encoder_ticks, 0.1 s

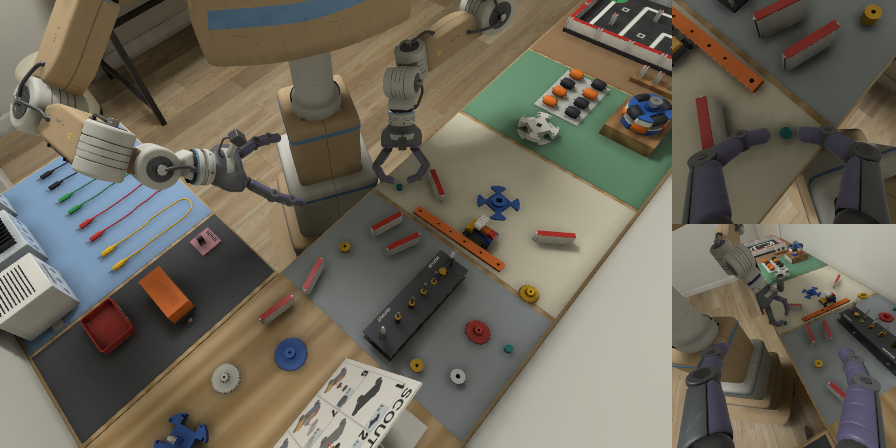R joints 38 45 -42 106 -72 16 135, 304 -117 240, -15 82 -55, 98 8 -16, 126, tips 0 -74 146, 0 74 147. L joints 3 30 -77 111 42 -62 113, 257 138 25, 48 -14 -87, -28 -96 0, 27, tips 0 22 130, 0 -22 130. Torso joints 636. Base. Camera 829 -109 865, -52 7 -85, 26 96 -8
2485,2557,1571,3251,1223,2227,3588,126,0,-74,146,0,74,147,2082,2387,1168,3315,2521,1337,3336,27,0,22,130,0,-22,130,636,0,0,2048

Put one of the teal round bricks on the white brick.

2485,2557,1571,3251,1223,2227,3588,126,0,-74,146,0,74,147,2077,2386,1174,3305,2508,1345,3346,27,0,22,130,0,-22,130,636,0,0,2048
